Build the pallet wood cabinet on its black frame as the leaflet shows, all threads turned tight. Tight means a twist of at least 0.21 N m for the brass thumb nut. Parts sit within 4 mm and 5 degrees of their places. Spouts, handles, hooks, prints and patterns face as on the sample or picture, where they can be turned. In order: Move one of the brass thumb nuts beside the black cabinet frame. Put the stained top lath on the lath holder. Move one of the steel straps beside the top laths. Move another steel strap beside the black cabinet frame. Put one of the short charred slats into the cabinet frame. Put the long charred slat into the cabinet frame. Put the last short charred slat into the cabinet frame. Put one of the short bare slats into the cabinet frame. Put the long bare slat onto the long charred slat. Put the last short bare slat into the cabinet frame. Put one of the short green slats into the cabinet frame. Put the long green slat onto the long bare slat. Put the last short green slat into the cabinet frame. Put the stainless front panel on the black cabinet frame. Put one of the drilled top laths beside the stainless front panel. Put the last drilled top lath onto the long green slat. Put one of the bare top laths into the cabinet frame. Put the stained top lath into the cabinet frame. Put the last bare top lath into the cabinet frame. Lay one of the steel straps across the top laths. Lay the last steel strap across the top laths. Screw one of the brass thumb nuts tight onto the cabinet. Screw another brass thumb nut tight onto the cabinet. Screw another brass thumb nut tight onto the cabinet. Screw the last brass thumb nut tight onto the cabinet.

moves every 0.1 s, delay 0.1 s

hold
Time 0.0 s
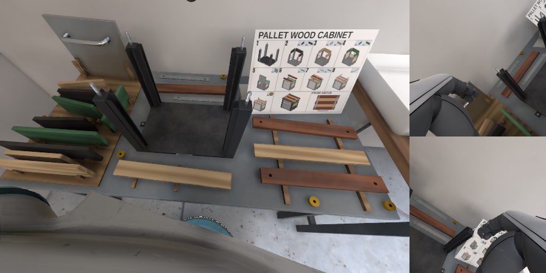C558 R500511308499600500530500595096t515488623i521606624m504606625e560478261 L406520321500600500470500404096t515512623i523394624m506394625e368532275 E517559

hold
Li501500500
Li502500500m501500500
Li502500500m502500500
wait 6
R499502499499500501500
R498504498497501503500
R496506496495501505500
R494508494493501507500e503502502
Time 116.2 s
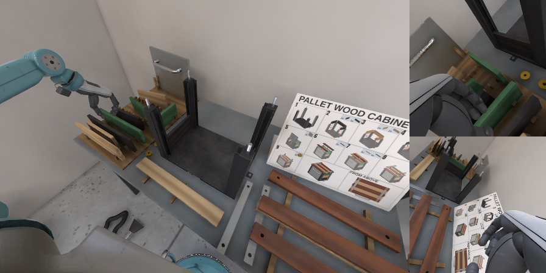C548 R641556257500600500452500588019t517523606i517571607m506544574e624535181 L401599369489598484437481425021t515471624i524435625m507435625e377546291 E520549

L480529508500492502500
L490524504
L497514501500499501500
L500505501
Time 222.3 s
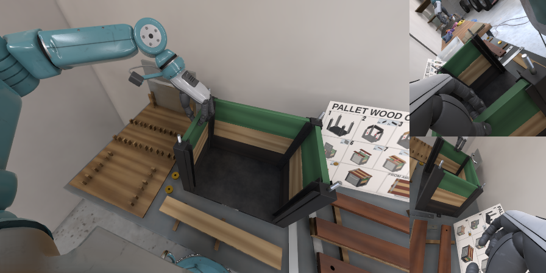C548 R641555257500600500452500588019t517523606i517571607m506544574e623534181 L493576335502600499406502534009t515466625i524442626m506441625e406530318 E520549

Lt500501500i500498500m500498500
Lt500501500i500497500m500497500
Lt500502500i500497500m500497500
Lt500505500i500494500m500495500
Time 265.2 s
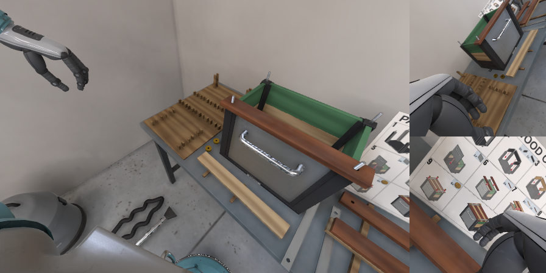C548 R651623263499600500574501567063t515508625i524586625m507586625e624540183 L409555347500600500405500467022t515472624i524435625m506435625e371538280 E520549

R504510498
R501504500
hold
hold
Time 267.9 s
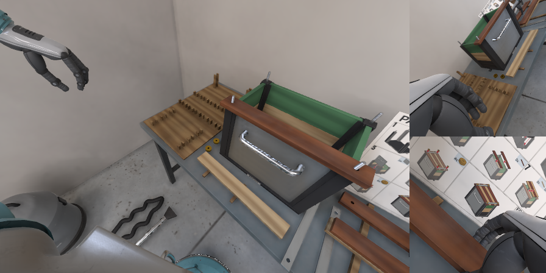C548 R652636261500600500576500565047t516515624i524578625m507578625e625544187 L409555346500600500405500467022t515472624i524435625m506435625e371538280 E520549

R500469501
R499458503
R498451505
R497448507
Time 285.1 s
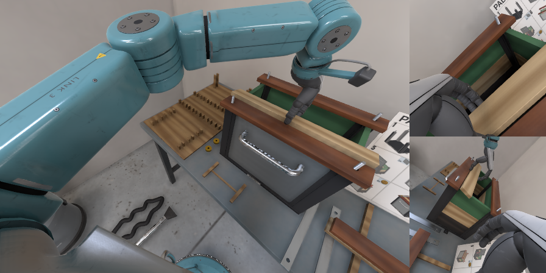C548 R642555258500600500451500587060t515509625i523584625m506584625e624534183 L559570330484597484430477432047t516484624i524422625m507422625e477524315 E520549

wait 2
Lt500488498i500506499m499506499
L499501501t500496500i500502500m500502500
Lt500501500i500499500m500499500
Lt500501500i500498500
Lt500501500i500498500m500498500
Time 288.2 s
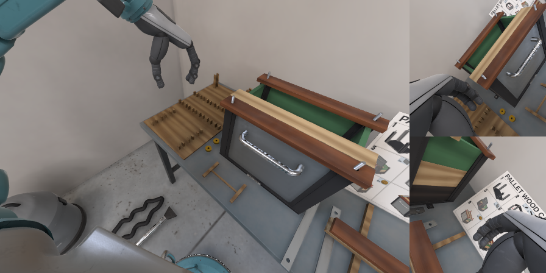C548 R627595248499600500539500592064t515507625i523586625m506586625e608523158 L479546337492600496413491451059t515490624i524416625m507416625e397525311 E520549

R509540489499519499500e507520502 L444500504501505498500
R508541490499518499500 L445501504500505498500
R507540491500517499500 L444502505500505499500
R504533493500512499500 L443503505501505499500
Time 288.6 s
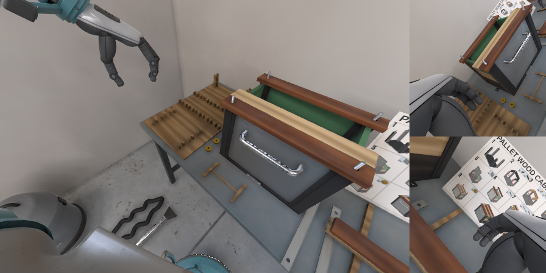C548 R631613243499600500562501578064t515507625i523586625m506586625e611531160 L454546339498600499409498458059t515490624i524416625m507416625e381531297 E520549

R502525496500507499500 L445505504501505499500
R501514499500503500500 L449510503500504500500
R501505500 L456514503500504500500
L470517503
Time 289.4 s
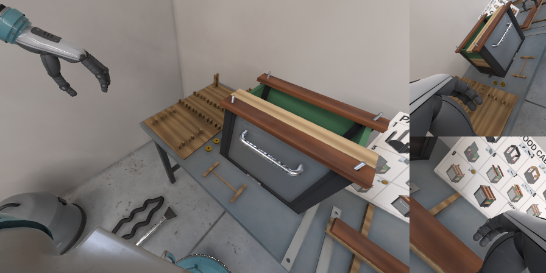C548 R632624241500600500572500570064t515507625i523586625m506586625e614535163 L422555341500600500406500467059t515490624i524416625m507416625e370536279 E520549

hold
hold
R500505500
R500510500500499500500
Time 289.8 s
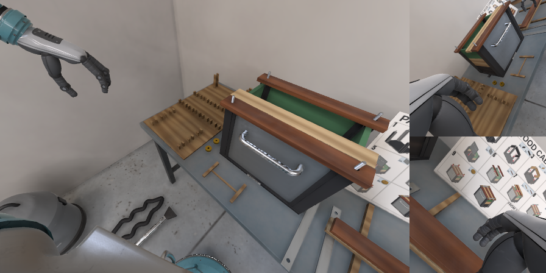C548 R632625241500600500572500570064t515507625i523586625m506586625e614535163 L422555341500600500406500467059t515490624i524416625m507416625e370536279 E520549

R501511500
R501511500
R500510500
R500508500
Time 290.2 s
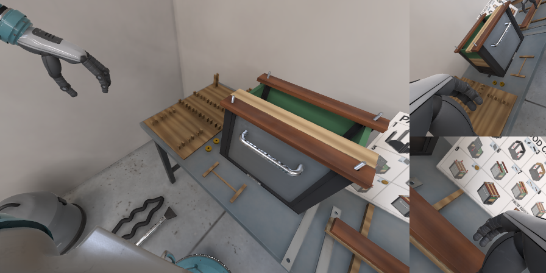C548 R632629241500600500571500570064t515507625i523586625m506586625e616537165 L422555341500600500406500467059t515490624i524416625m507416625e370536279 E520549

R500504500
hold
hold
R500500500t500504500i500495500m500495500
hold
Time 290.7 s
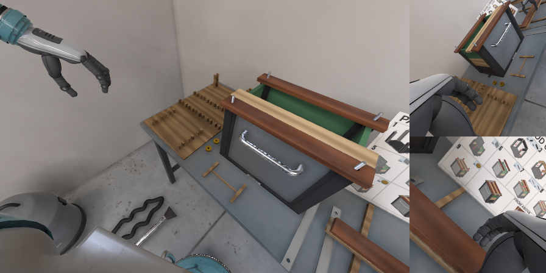C548 R632631241500600500571500570063t515507625i523586625m506586625e616538166 L422555341500600500405500467059t515490624i524416625m507416625e370536279 E520549

Ri500495500m500495500
Rt500503500i500495500m500495500
Rt500503500i500495500m500495500
Rt500504500i500495500m500495500
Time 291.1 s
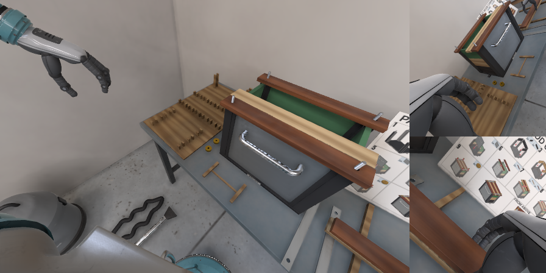C548 R632631241500600500571500570052t515512625i523579625m506579625e616538166 L422555341500600500405500467059t515490624i524416625m507416625e370536279 E520549

Ri500495500m500495500
Ri500499500m500499500
Rt501510499i500497499m500497499
Rt501516498i500494499m500495498
R500496500t501516498m500494498
R500488500t501517497i499491499m500491498
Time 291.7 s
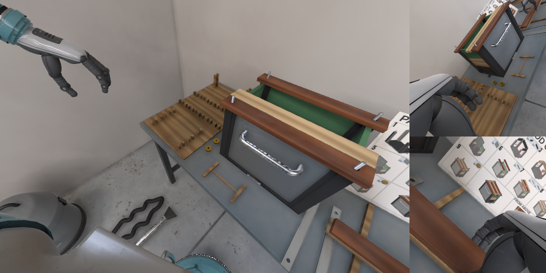C548 R632631241500600500571500570048t515514625i524576625m506576625e616538166 L422555341500600500406500467059t515490624i524416625m507416625e370536279 E520549

R501475501
R502462504i499490498
R503453508e489489485
R505449511
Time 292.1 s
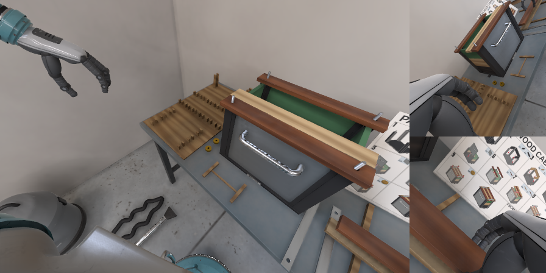C548 R633621242500600500571500570047t515514624i524576625m506576625e613534163 L422555341500600500406500467059t515490624i524416625m507416625e370536279 E520549

R506447513
R506448515
R507448517
R507449518
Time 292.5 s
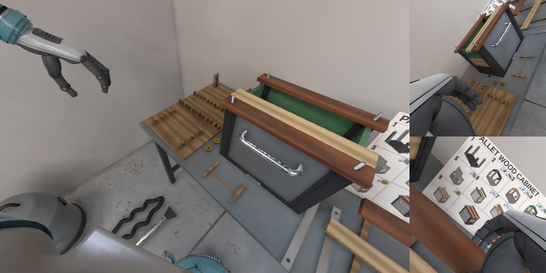C548 R635599247500600500571500570047t515513624i524575625m506575625e611530160 L422555341500600500406500467059t515490624i524416625m507416625e370536279 E520549

R506449519e510506513
R504450521
R500452525
R495456529
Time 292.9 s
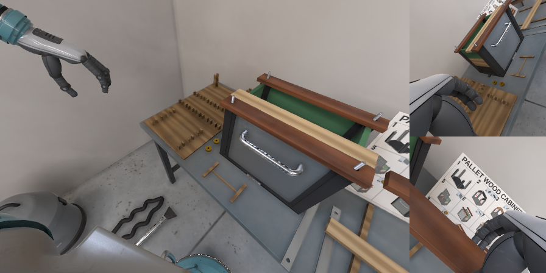C548 R638577255500600500571500570047t515513624i524575625m506575625e615532165 L422555341500600500405500467059t515490624i524416625m507416625e370536279 E520549

R488464532
R482474533
R476483536
R470489540
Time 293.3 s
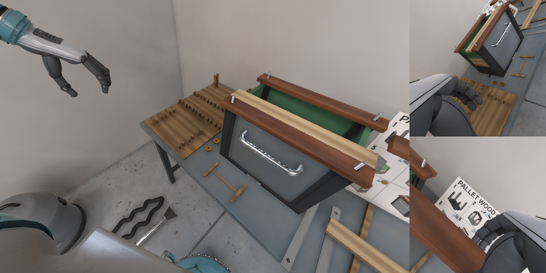C548 R633561269499600500571501570047t515513624i524575625m506575625e624535182 L422555341500600500406500467059t515490624i524416625m507416625e370536279 E520549

R467493541
R468496540e504504556
R467498539
R464500539
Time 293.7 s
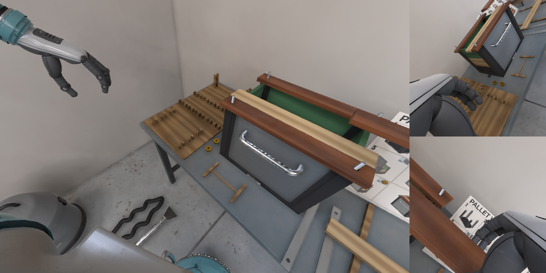C548 R620558286499600500571501570047t515513624i524575625m506575625e628538207 L422555341500600500406500467059t515490624i524416625m507416625e370536279 E520549

R462503539
R461503539e487496551
R461503538e484489547
R461503537e481485544
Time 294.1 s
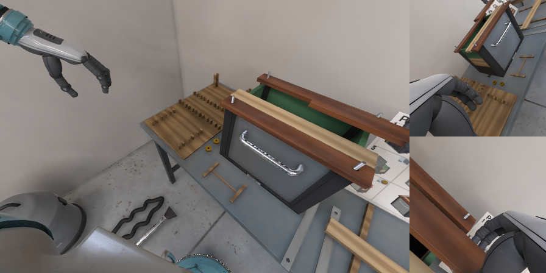C548 R604559303500600499571501570047t515513624i524575625m506575625e625539230 L422555341500600500406500467059t515490624i524416625m507416625e370536279 E520549

R461503537e479483540
R461503538501500500500e475484540
R461504538e471490540
R461505538e468496539
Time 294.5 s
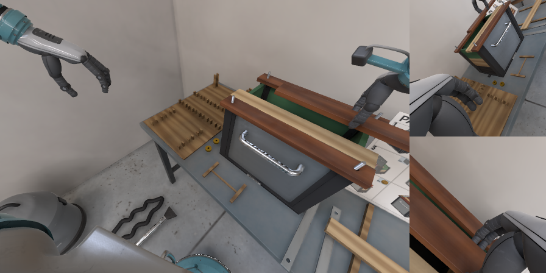C548 R588560320500600500571500570047t515513624i524575625m506575625e616532249 L422555341500600500406500467059t515490624i524416625m507416625e370536279 E520549

R464506534e468498534
R469507529
R478508521
R488510512 L500500500
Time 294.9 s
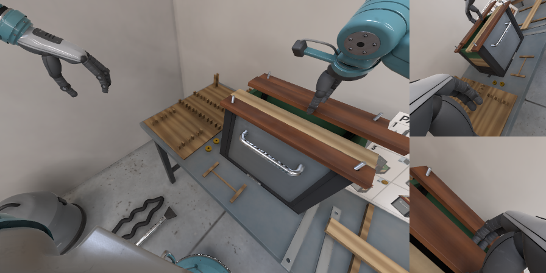C548 R572563335500600500571500570047t515513624i524575625m506575625e602531264 L422555341500600500406500467059t515490624i524416625m507416625e370536279 E520549

R495509505
hold
R500501500500501500500
hold
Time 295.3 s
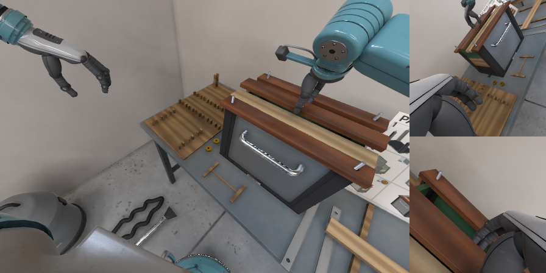C548 R569566339500600500571500570047t515513624i524575625m506575625e599532267 L422555341500600500406500467059t515490624i524416625m507416625e370536279 E520549

hold
hold
R502501500498500502500
R503502502495500505500
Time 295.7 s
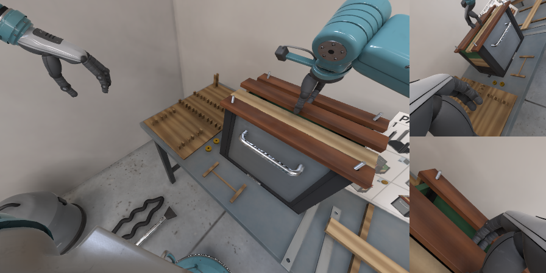C548 R569566339500600500572501570047t515513624i524575625m506575625e599532267 L422555341500600500405500467059t515490624i524416625m507416625e370536279 E520549

R505504503492500507500
R505505504491500508500
R505505504492500507500
R503503502494500506500
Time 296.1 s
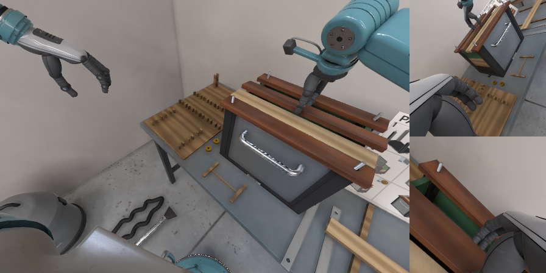C548 R571568339489599488571516568047t515513624i524575625m506575625e598533268 L422555341500600500406500467059t515490624i524416625m507416625e370536279 E520549

R501502501
R500502500
R499502499
R499502498
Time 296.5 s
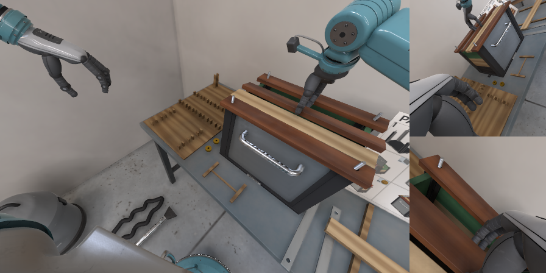C548 R571569340485598484570522568047t515513624i524575625m506575625e597534269 L422555341500600500406500467059t515490624i524416625m507416625e370536279 E520549

hold
R500501500
R500501500
hold
hold
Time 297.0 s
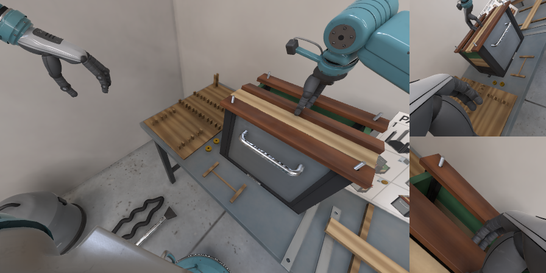C548 R571570339485598485570521568047t515513624i524575625m506575625e597534269 L422555341500600500406500467059t515490624i524416625m507416625e370536279 E520549

R500501501t501513499i499494500m500494499
Rt500504500i500498500m500498500
Rt500499500i500501500m500501500
Rt500499500
Rt500499500i500502500m500502500
R499500500t500499500i500503500m500503500
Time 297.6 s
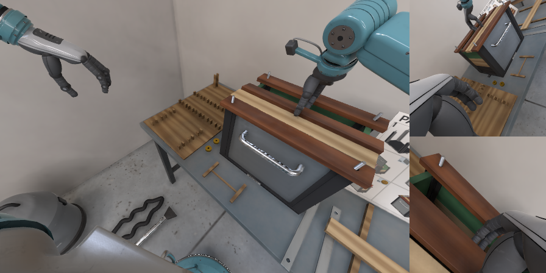C548 R571570339485598485570521568051t515511624i524576625m506576625e597535269 L422555341500600500406500467059t515490624i524416625m507416625e370536279 E520549

Rt500496500i500507500m500507500
hold
Rt500498500i500504500m500504500
R500498500i500503500m500503500
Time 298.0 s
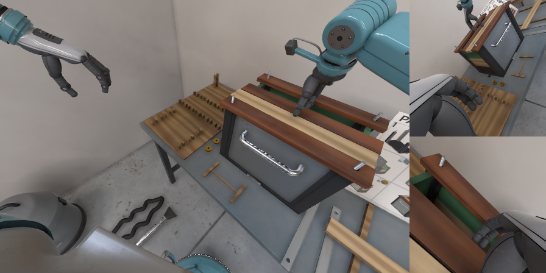C548 R571570339485598484570522568060t515508624i524583625m506583625e597535269 L422555341500600500406500467059t515490624i524416625m507416625e370536279 E520549

R500491500i500503500m500503500
R502484499
R507480496
R515479491500499499500
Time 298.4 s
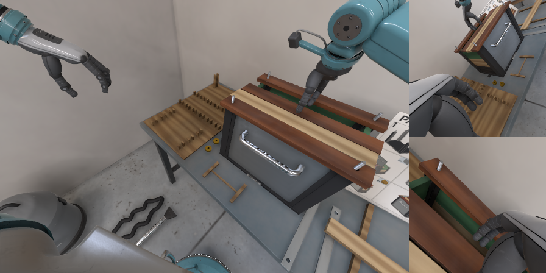C548 R571566339485598485570521568063t515507624i524586625m506586625e597533269 L422555341500600500406500467059t515490624i524416625m507416625e370536279 E520549

R528482484501498499500e521490483
R539486477501499499500e531494472
R543492471501499499500e533500468
R542497468502499498500e533504464
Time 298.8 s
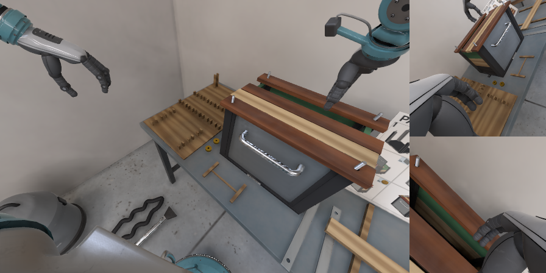C548 R584559331487598486569519569063t515507624i524586625m506586625e605529261 L422555341500600500405500467059t515490624i524416625m507416625e370536279 E520549

R539504465502499498500e532508460
R536509462501500499500e530509456
R533513459501500499500
R530516458501501499500
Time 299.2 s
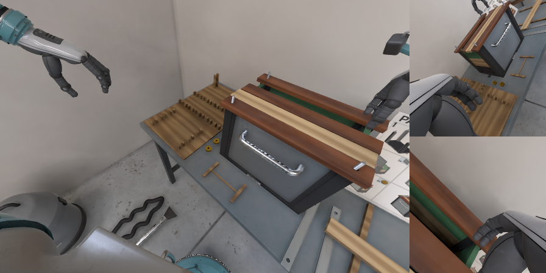C548 R601561315489599489569515570063t515507624i524586625m506586625e619532244 L422555342500600500405500467059t515490624i524416625m507416625e370536279 E520549

R527518458501501499500
R526520458501501498500
R525522459501501498500
R524525460501501499500
